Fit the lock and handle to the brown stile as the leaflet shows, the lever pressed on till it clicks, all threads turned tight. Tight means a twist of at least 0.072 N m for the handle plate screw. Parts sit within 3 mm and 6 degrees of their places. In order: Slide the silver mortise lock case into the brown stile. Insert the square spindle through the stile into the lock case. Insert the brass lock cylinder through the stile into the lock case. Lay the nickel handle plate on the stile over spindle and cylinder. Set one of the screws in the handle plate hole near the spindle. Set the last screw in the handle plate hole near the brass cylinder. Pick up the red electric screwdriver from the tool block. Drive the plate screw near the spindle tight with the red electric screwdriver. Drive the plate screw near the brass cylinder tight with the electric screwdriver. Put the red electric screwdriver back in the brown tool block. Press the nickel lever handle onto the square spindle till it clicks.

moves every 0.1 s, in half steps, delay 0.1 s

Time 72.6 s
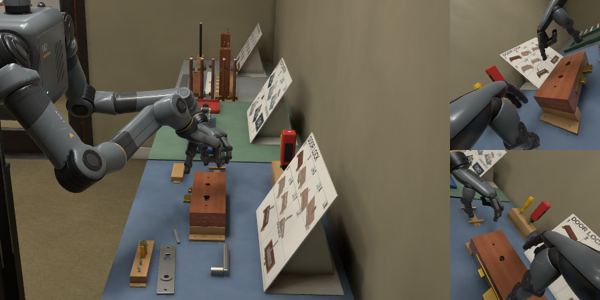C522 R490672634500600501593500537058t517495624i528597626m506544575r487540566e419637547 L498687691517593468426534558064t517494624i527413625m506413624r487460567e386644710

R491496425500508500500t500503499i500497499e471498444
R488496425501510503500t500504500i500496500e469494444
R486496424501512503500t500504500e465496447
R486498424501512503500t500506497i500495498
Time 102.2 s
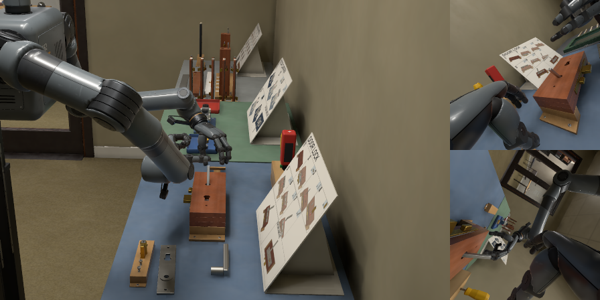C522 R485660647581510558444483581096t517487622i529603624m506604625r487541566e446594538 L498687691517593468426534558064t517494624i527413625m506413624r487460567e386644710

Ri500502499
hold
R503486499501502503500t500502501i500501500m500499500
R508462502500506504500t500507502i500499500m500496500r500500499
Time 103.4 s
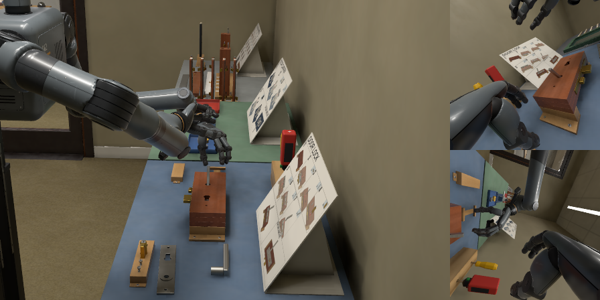C522 R502640650590536523488470594058t517509624i527583625m506583625r487541567e445593536 L498687691517593468426534558064t517494624i527413625m506413624r487460567e386644710

R526474514501528519500t500501500r500500499
R525476513503530520500t500506500i500496500m500495500
R521482511502530522500t500508500i499490500m500489500r500500501
R519486511500530521500t500506500i499492500m500492500e517474539
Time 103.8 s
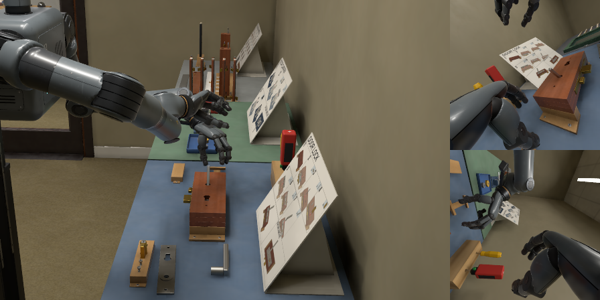C522 R507635652586550505513468594043t517517624i526577625m506576625r487541566e449589542 L498687691517593468426534558064t517494624i527413625m506413624r487460567e386644710

R514488512501528519500t501510499i500495499m500496499r500500499e517476544
R511492513501528519500t500500499i500497500m500498500r500499500
R509494512503530520500t500503500i499495500m500495500
R509496512502530522500t499502500m500496500r500500501
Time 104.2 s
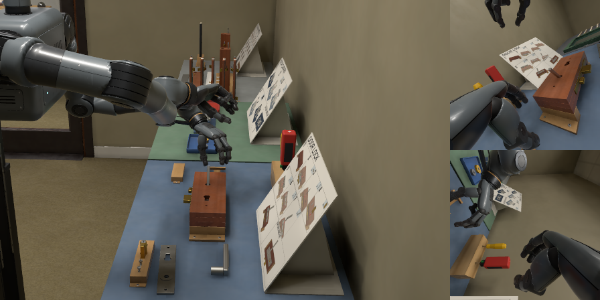C522 R509635654578562490535470589036t517520623i526573625m506572625r487540566e452586551 L498687691517593468426534558064t517494624i527413625m506413624r487460567e386644710

R507498513500530521500i499494500m500495500
R503504511501530519500t500504500i500497500
R500508512501528519500i500497500
R500514512502528522500t501510498i500495498m500496498r500500497e502504547
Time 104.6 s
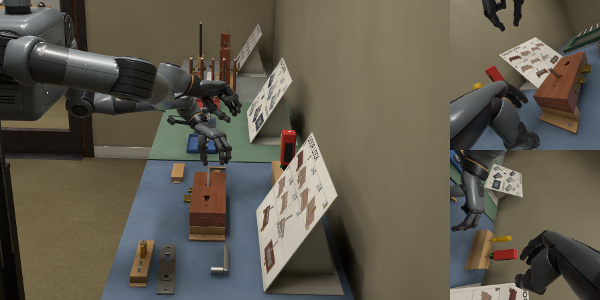C522 R509636656563574475558477578027t517524623i525567625m506567625r487540567e453586561 L498687691517593468426534558064t517494624i527413625m506413624r487460567e386644710

R496520511502528522500t500501500i500500499m500499500r500500499e500504546
R492526511501528519500t500500501i500501500r500500501
R487536511501530519500t500497501m500502501r500500502
R483548511503530520500r500500501
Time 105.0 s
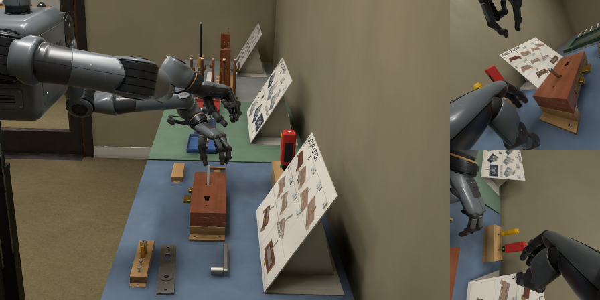C522 R506644658540584463579489561024t517526624i525567624m506567624r487540567e452589571 L498687691517593468426534558064t517494624i527413625m506413624r487460567e386644710

R476558510503528520500
R473568508502528522500
R472572510502528522500e482532545
R471572512503528520500
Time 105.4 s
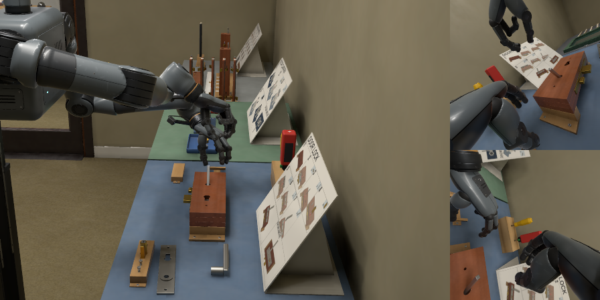C522 R500658660520589459590501544024t517526624i525567625m506567625r487540567e449597581 L498687691517593468426534558064t517494624i527413625m506413624r487460567e386644710

R472566510501526519500
R475562509502524517500e476526539
R481546506502518513500e485510528
hold
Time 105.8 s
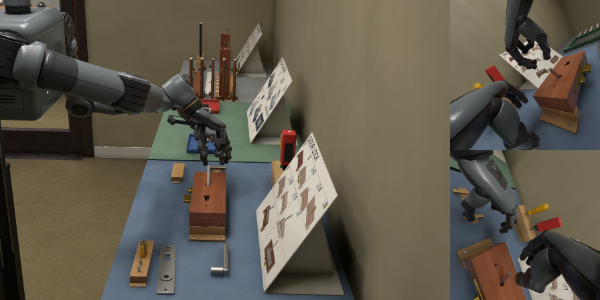C522 R494671662501591458595512528025t517526624i525567625m506567625r487540567e445602590 L498687691517593468426534558064t517494624i527413625m506413624r487460567e386644710

hold
R501498498
hold
hold
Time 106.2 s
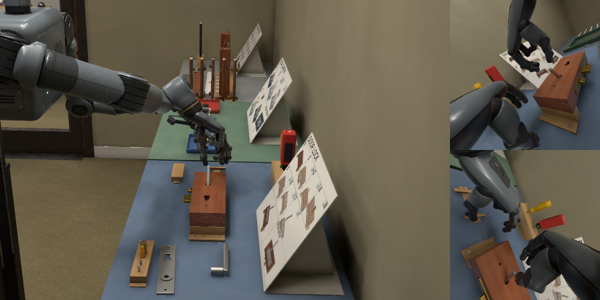C522 R494671662500591458595512527025t517526624i525567625m506567625r487540567e445602590 L498687691517593468426534558064t517494624i527413625m506413624r487460567e386644710

R496518495496500500500e498496508
R492536489491500500500e496494516
R493538487493500501500e496500511
R498530487
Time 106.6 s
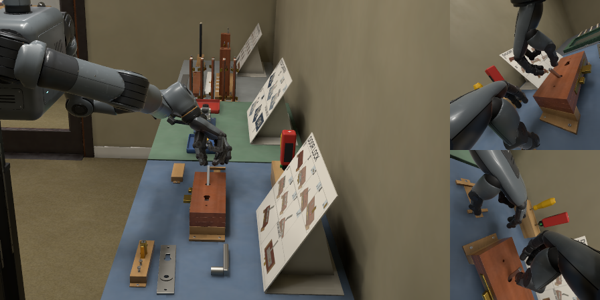C522 R493677660500589454595514527025t517526624i525567625m506567625r487540567e444602592 L498687691517593468426534558064t517494624i527413625m506413624r487460567e386644710

R500516491
hold
hold
Rt500503500i500498500m500497500
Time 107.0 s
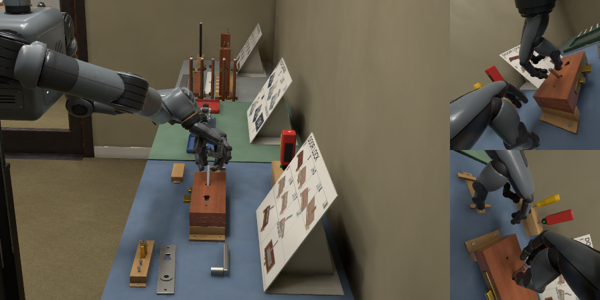C522 R493679659500589454595514527025t517526624i525567625m506567625r487540567e444603592 L498687691517593468426534558064t517494624i527413625m506413624r487460567e386644710

Rt500505500i500496500m500495500
Ri500495500
Rt500505500i500495500m500495500
Rt500504500i500495500m500495500
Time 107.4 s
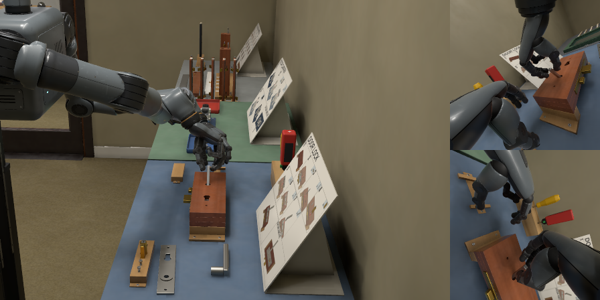C522 R493679659500589454595514527013t517532624i525562625m506562625r487540567e444603592 L498687691517593468426534558064t517494624i527413625m506413624r487460567e386644710

Rt500504500i500495500m500495500
Rt500504500i500495500m500495500
Rt500504500i500495500m500495500
Rt499504500i500495500m500495500
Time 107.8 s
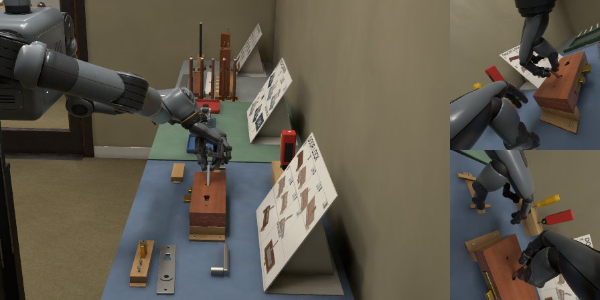C522 R493679659500589454595514527004t517536624i524556625m506556625r487540567e444603592 L498687691517593468426534558064t517494624i527413625m506413624r487460567e386644710

Ri500495500m500495500
Rt500503499i500499499m500498499
Rt501507497i500498498m500497497r500500497
Rt501511496i500498498m500496497
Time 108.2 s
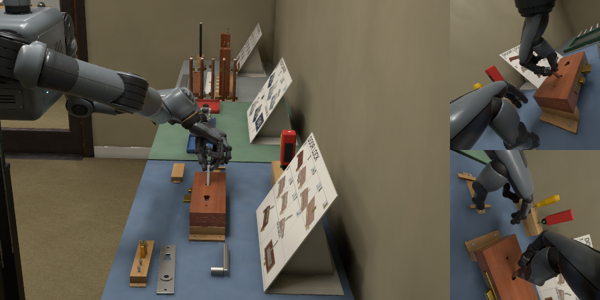C522 R493679659500589454595514527001t517537624i524553624m506555625r487540566e444603592 L498687691517593468426534558064t517494624i527413625m506413624r487460567e386644710

Rr500500497
Rm500494497r500500497
Rr500500497
Rr500500497
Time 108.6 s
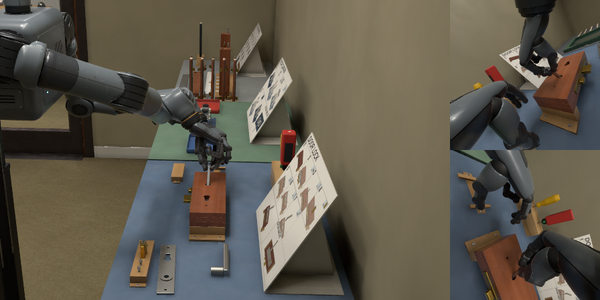C522 R493679659500589454595514527000t517539623i524552623m506555625r487540562e444603592 L498687691517593468426534558064t517494624i527413625m506413624r487460567e386644710

R500498500r500500497
R499488506
R500478513r500501497
R499474515t500504499i500499500m500495498
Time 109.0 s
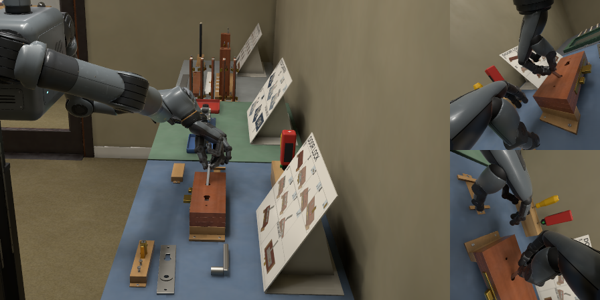C522 R493677660500589454595514527000t518539623i524552623m506555624r487541559e444602592 L498687691517593468426534558064t517494624i527413625m506413624r487460567e386644710

R499474511504500500500e509480500
R500482496515496501500r500501499e523480462
R501490478525492504500m500496498
R499494468529492505500
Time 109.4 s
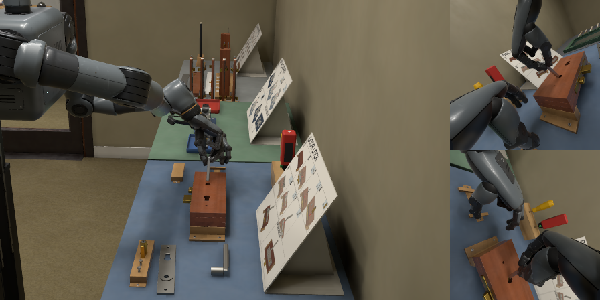C522 R493673660500593464594512531000t518538623i524552624m506555625r487542557e448599584 L498687691517593468426534558064t517494624i527413625m506413624r487460567e386644710

R499496465532492504500t500507498m500495498r500501499 L502498496
R498494470532492504500t500508497i500498499
R497494471531492506500m500494497 L500500500
R498496474529490505500i500497499 L497500501
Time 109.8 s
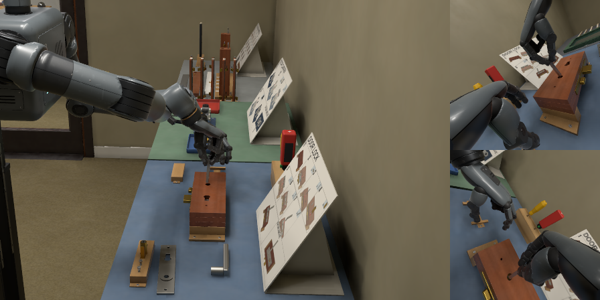C522 R493672653499599490592505540000t518539623i524552623m506555625r486543556e450600564 L498687691517593468426534558064t517494624i527413625m506413624r487460567e386644710

R499496477526492503500
R499498486517496502500 L500500500
Rt499505499i500499500m500495498
R500500500
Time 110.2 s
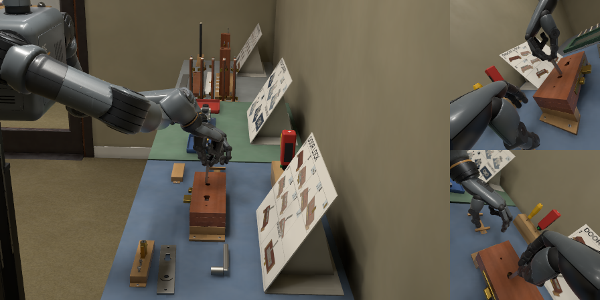C522 R493671651499600500590501543000t518539623i524552624m506555624r486543556e448602555 L498687691517593468426534558064t517494624i527413625m506413624r487460567e386644710

Rt499505499
R500500500501500498500
R498502499507498492500e497504489
R496506500512496486500
